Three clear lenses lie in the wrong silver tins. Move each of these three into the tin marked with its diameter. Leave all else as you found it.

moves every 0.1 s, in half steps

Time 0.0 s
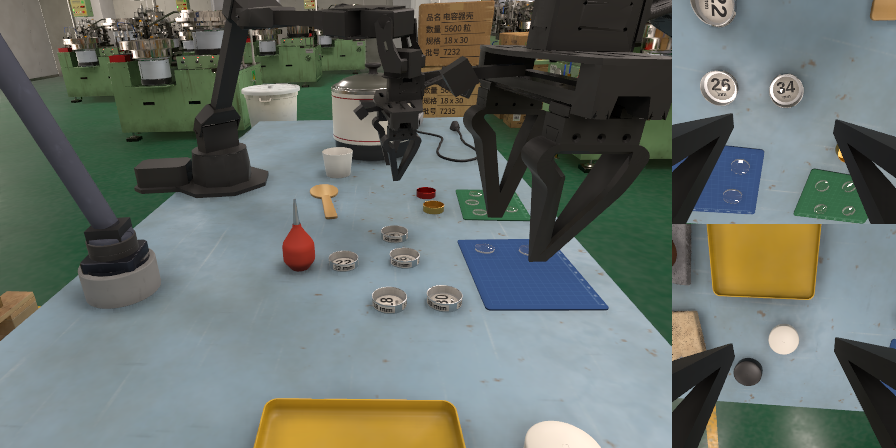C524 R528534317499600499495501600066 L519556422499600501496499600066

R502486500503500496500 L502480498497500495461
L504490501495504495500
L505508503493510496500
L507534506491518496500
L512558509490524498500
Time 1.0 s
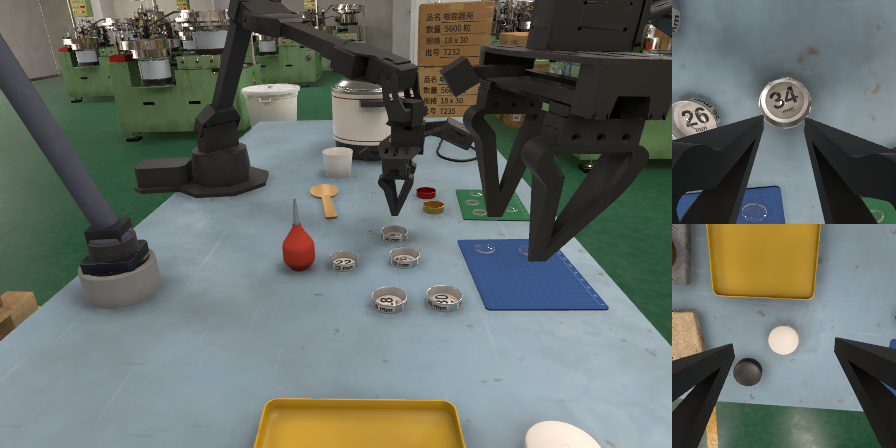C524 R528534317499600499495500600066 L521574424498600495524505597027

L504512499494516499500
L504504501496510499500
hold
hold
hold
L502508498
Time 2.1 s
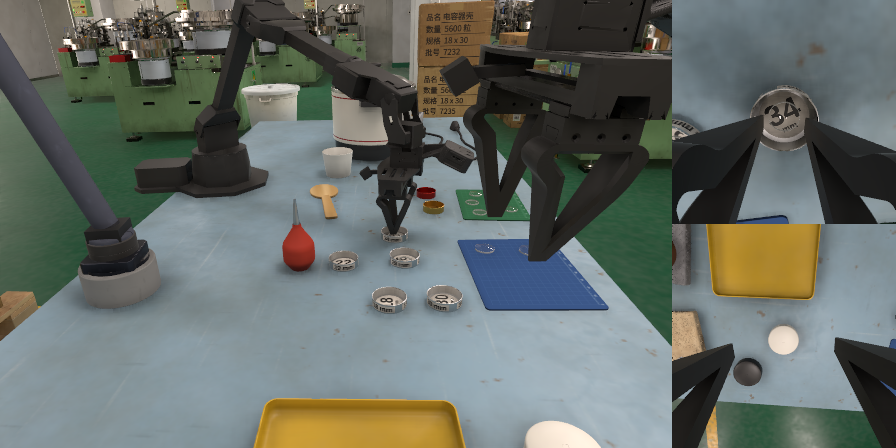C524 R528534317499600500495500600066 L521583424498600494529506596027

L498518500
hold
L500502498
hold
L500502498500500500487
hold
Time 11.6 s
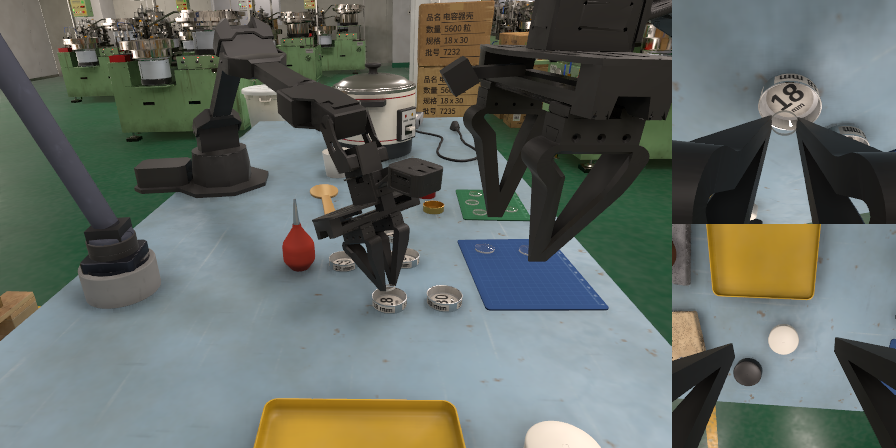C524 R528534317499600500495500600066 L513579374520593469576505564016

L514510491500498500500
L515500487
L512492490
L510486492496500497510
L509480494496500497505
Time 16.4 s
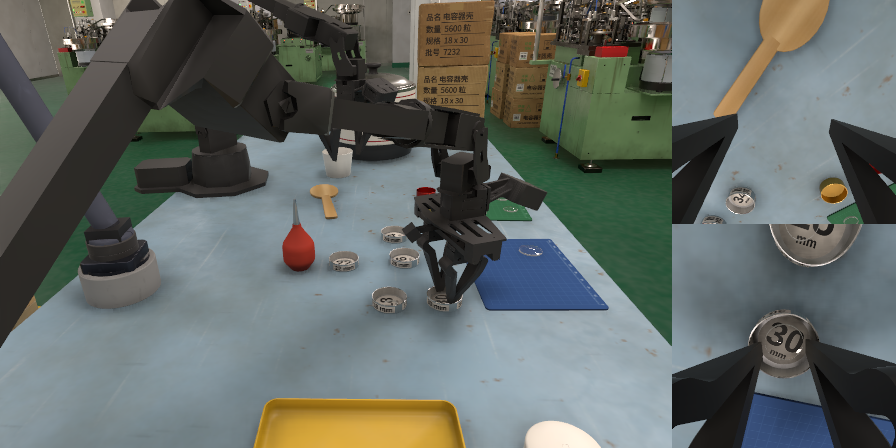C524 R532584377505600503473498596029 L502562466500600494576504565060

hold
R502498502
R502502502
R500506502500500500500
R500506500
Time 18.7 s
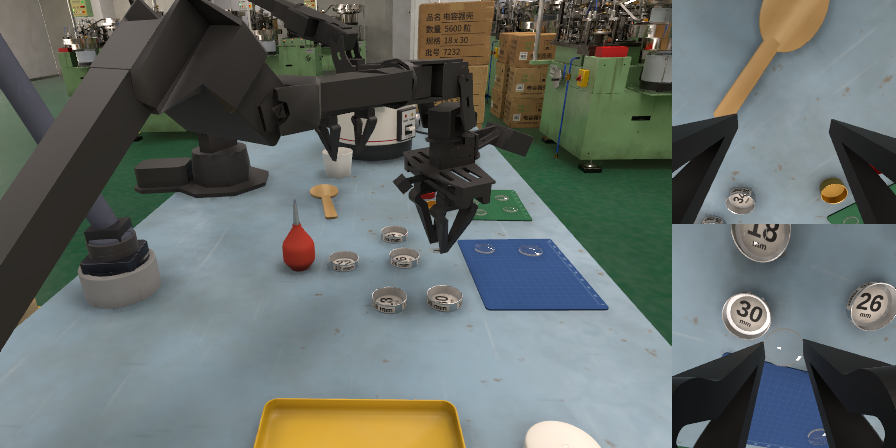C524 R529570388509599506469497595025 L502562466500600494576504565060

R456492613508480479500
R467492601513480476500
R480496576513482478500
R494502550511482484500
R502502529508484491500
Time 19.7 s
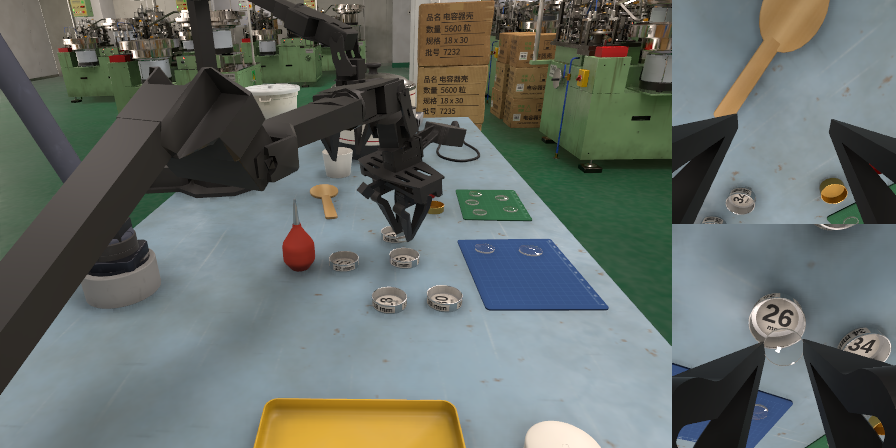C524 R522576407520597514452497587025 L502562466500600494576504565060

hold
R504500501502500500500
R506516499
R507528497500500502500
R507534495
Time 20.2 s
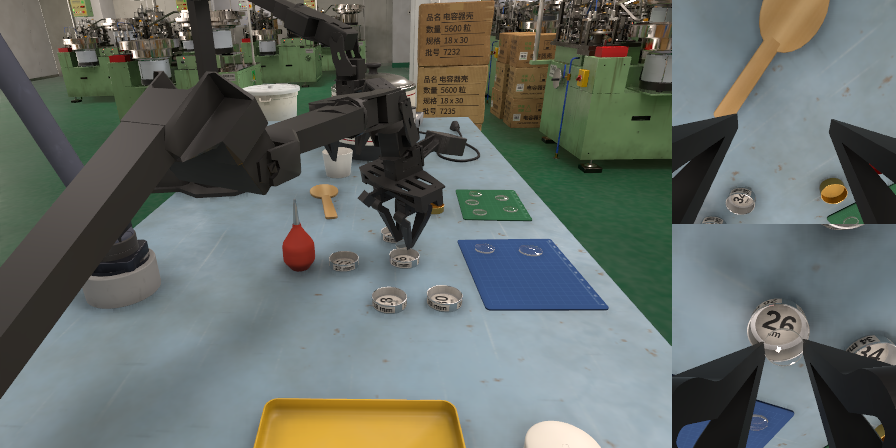C524 R522580407519597513451498587025 L502562466500600494576504565060

R509528498
R508518500500500500500
hold
hold
R505486505
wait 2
R509478508505500497500
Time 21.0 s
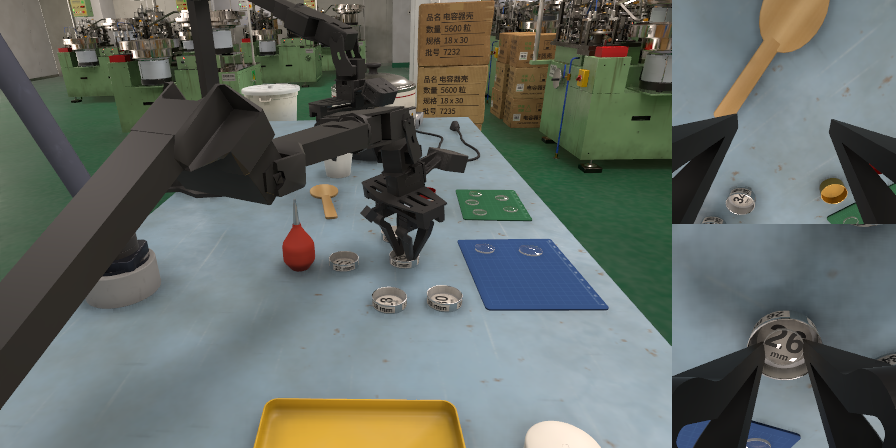C524 R522585406518598511452499587025 L502562466500600494576504565060

R510472510507500495510
R510470512507500495503
hold
hold
hold
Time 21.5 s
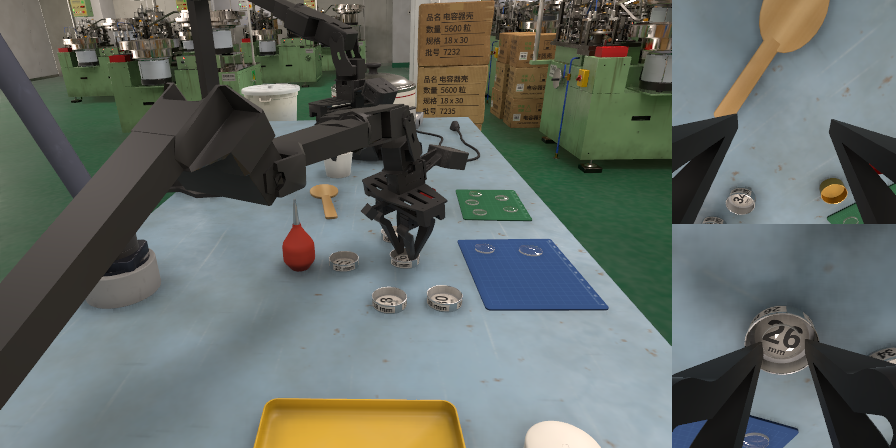C524 R523584407519597512452498587028 L502562466500600494576504565060

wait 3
R505438513509500494500
R504398519512500490500
R504360511
R505334497512500490532
R501336464509500498500
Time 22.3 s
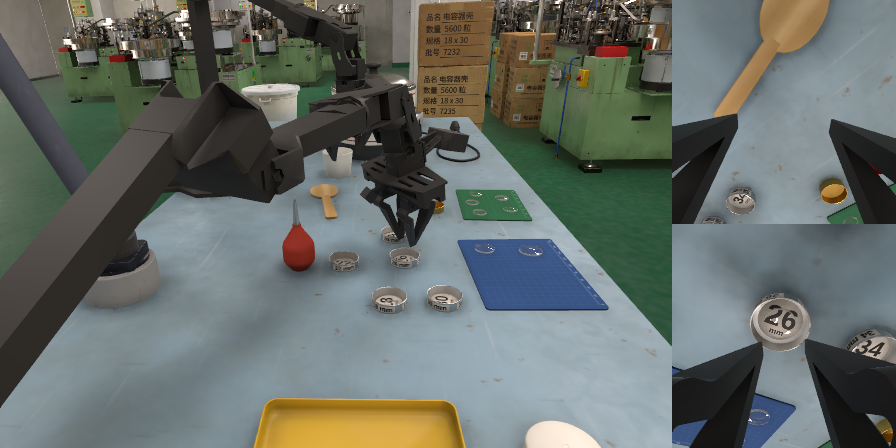C524 R523575407520597513452498588028 L502562466500600494576504565060

R501356429503500505500
R497392395498500508500
R497424377498502510500
R492446372498502508500
R487460375500502508500
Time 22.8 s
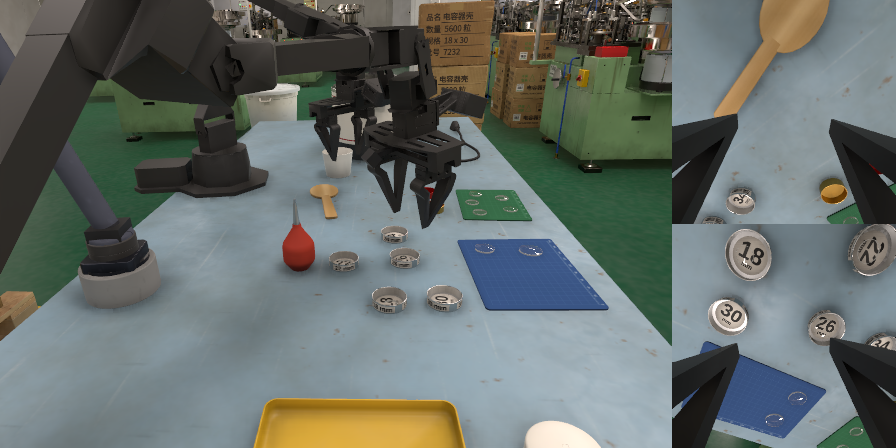C524 R521561388513599509452499588060 L502562466500600494576504565060

R484470388499500506500
R485474405499500506500
R489474426499500506500
R491474445499500506500
R493472464501500504500
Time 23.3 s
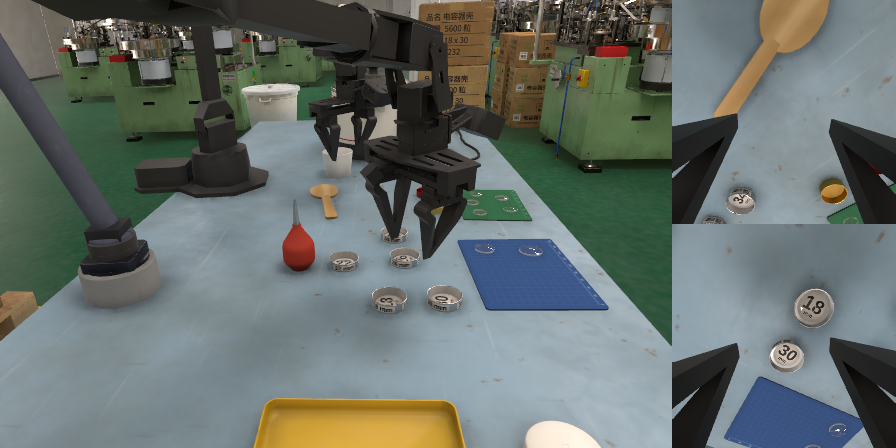C524 R518562369506600503452500588060 L502562466500600494576504565060

R495470476
hold
R499466496
hold
hold
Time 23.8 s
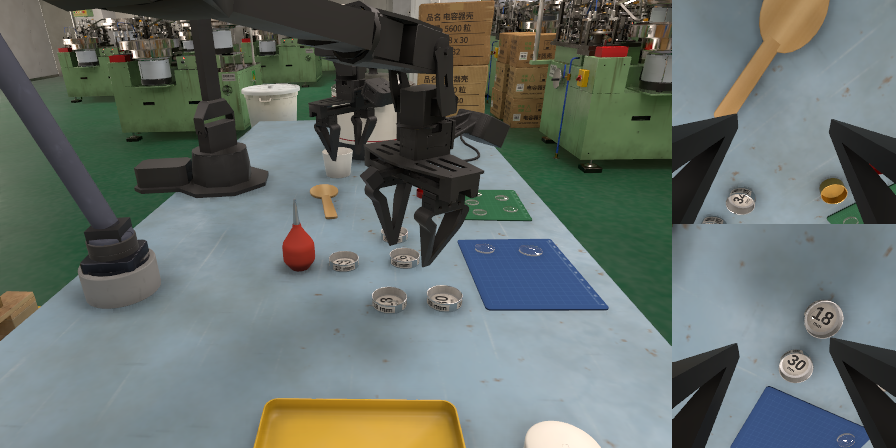C524 R518562366503600502452500588060 L502562466500600494576504565060

hold
hold
hold
hold
hold
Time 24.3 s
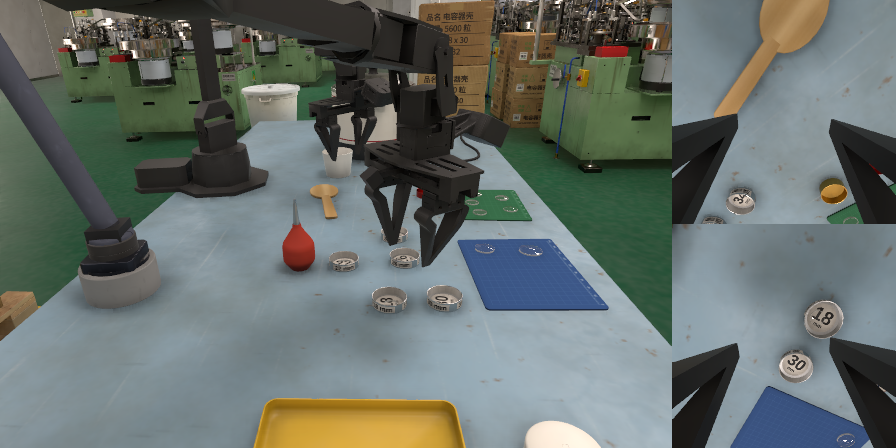C524 R518562366503600502452500588060 L502562466500600494576504565060

done
